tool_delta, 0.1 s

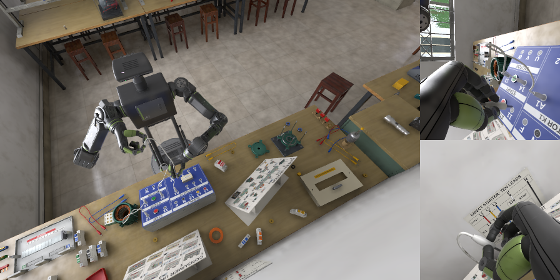R -264 619 348, 96 25 -13, -13 0 -99, 0, tips 19 35 106, 20 54 109, 6 45 63, -10 43 56, -22 42 51. L -219 968 364, -14 76 -63, 98 3 -18, 3, tips 14 -38 124, 21 -57 126, 4 -56 125, -12 -50 122, -28 -52 110. Base. Camera 2018, -4 86 51, 100 4 0

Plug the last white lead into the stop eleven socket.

R451510477513489503501t502512494i501489493m500500500r500500501l500500500 L496496503500499500497t504486495i499511496m500504498r500500500l500500500 B500500500
